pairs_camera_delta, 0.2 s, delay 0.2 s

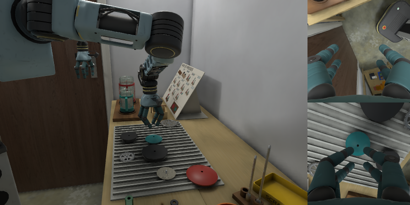R -9 89 845, 5 96 26, -88 16 -44, 18, tips 19 -17 131, 19 17 131, -19 18 132, -19 -17 131. L -395 -161 1131, 1 95 31, -17 31 -94, 80, tips 19 48 131, 19 -48 131, -19 -48 131, -19 48 131. Base. Camera 1201, -1 -95 -32

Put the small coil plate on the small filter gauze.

R: position x=-38 y=+22 z=-54 rotation rx=-9.0 ry=+31.2 rz=+17.3 grip=-1 index index_x=+0 index_y=-1 index_z=+0 middle middle_x=+0 middle_y=-1 middle_z=+0 ring ring_x=+0 ring_y=+0 ring_z=+0 | L: position x=+0 y=+0 z=+0 grip=+1 thumb thumb_x=+0 thumb_y=+0 thumb_z=+0 index index_x=+0 index_y=+0 index_z=+0 middle middle_x=+0 middle_y=+0 middle_z=+0 ring ring_x=+0 ring_y=+0 ring_z=+0 | base forward=+0 left=+0 turn_left=+0.0
